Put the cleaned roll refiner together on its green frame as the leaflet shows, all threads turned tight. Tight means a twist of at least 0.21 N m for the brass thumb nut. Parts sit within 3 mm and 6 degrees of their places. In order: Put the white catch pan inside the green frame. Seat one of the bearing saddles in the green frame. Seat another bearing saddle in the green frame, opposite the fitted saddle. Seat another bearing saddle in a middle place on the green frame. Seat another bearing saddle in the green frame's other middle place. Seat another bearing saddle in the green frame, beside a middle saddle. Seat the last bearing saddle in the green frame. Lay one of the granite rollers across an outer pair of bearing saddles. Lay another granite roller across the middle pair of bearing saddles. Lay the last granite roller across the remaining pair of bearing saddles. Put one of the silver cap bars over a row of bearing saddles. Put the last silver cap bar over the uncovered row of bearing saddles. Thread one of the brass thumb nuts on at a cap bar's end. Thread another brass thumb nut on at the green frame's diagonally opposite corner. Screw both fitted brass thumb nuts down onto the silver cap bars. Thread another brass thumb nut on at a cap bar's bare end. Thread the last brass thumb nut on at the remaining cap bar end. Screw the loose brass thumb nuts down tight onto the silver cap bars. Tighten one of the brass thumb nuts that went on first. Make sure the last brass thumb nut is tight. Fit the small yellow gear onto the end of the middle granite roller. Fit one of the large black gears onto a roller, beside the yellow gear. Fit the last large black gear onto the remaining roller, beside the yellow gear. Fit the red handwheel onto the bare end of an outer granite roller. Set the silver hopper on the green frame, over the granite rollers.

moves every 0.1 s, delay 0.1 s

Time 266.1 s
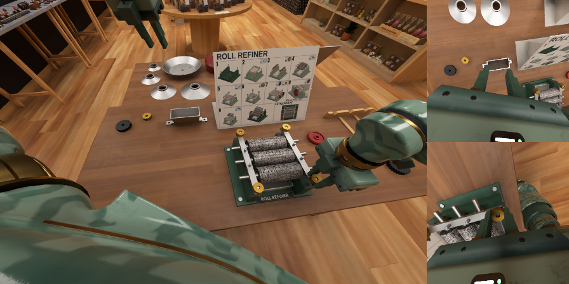C555 R574599286500600500503500400025e629544238 L461548372514594531597493478036e399510310

R500500499500531500500
hold
R500500499
hold
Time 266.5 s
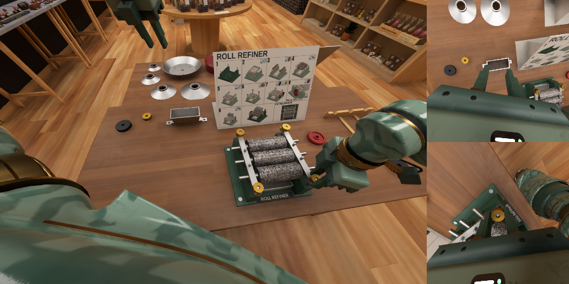C555 R574599287500600501468501405026e628547238 L461548372514594531597493478036e399510310

R500500499499501500510
R500500499499501500509
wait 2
R500499500
R500493500
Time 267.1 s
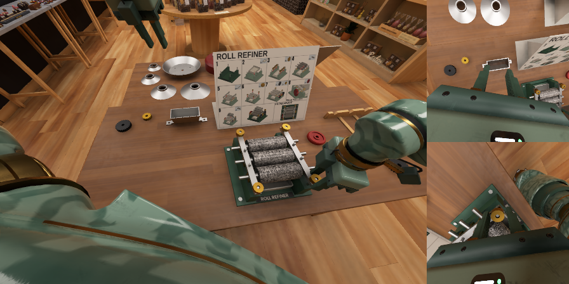C555 R574599286500600500467500406035e628547239 L461548372514594531597493478036e399510310

R500488500
R497486502501497500500
R493486505500493500500
R488488510500485500500
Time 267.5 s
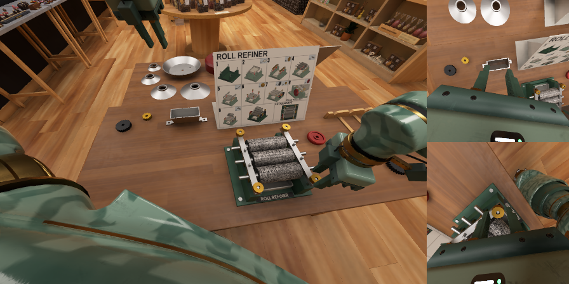C555 R574595287500600500469500405035e628545239 L461548372514594531597493478036e399510310

R483491515500476500500
R478493519500467500500
R475493521500460500500
R473494522500455501500
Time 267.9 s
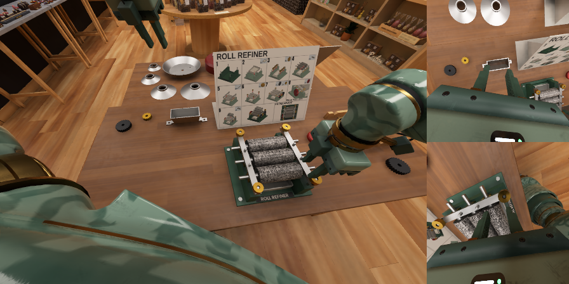C555 R565590294500600500511500401035e621539252 L461548372513594531597493478036e399510310

R473495522501453501500
R475496522501452501500
R476497521501451501500
R475499520501451501500
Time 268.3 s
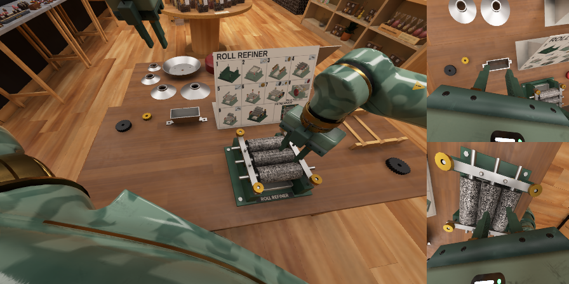C555 R555589303500600500567500426035e614535261 L461548372513594531597493478036e399510310

R475500521501452500500
R475500521501452500500
R475500521500451501500
R474502522500451501500
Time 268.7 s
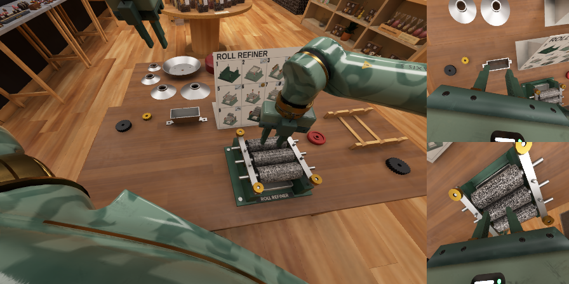C555 R544589313500600500600500491035e602530270 L461548372513594531597493478036e399510310

R474504523501453501500
R475505522501458501500
R477507519501465501500
R482507515501474500500
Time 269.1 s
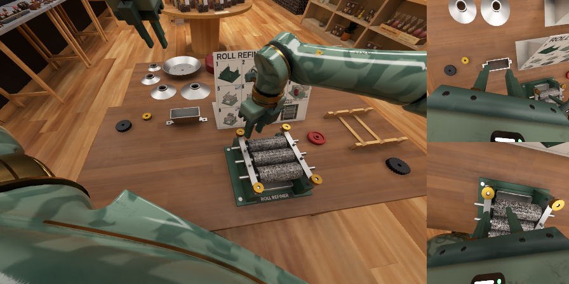C555 R533590323500600499582500557035e589528278 L461548372513594531597493478036e399510310

R487506511501482500500
R492504506500490501500
R496502502500495501500
R499501501
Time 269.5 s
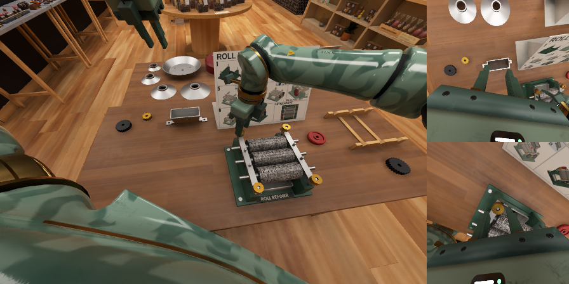C555 R527593328500600499562500579035e581529281 L461548372514594531597493478036e399510310

hold
hold
hold
hold
R500505499
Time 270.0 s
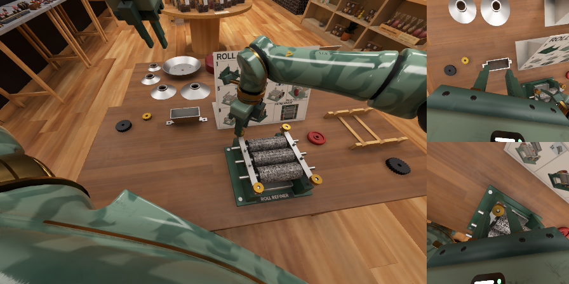C555 R526593328500600500560500580035e580529281 L461548372514594531597493478036e399510310

R500511499500500499500
R500513500
R500510500
R500505499
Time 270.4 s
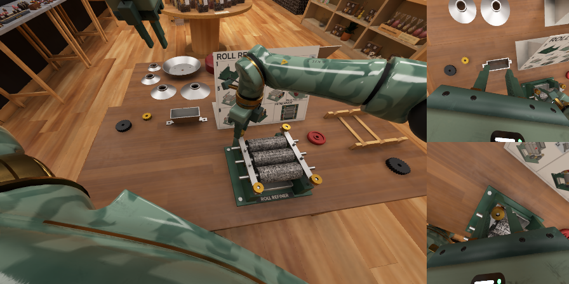C555 R527598328501600500560500580035e580531281 L461548372514594531597493478036e399510310

hold
hold
hold
R500499500501522500465
R500499500501545500500
